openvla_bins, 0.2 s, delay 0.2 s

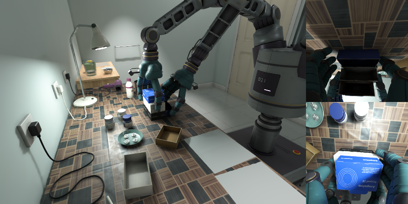R -11 -9 887, 1 91 41, -40 -37 84, 145, tips 0 -91 231, 37 78 235, 0 82 234, -37 80 234. L 87 13 936, -51 83 24, 27 42 -87, 161, tips 0 96 232, 37 -102 234, 0 -93 235, -37 -93 235. Camera 453, -4 -91 -42

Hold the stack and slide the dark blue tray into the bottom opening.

128 128 128 128 128 128 164 128 128 128 128 128 128 128 128 128 128 128 128 147 124 133 128 128 128 204 128 128 128 128 132 128 128 128 128 128 128 128
